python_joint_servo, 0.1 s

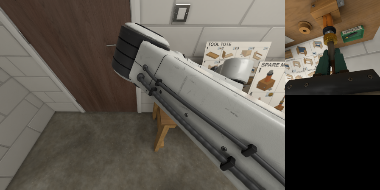R joints -18 94 119 130 152 63 83, 756 -323 175, 52 -40 -76, 60 80 0, 17. Torso joints 440. Base. Head -25 50. Camera 512 163 556, 58 -27 -77, -42 -91 0
arm.servo_j([-0.322, 1.638, 2.072, 2.265, 2.649, 1.102, 1.443])
arm.gripper.move(0.017)
torso.move(0.440)
base.move(0.000, 0.000, 0.000)
head.move(-0.429, 0.874)

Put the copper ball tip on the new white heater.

arm.servo_j([-0.322, 1.637, 2.072, 2.263, 2.649, 1.101, 1.444])
arm.gripper.move(0.047)
head.move(-0.431, 0.874)
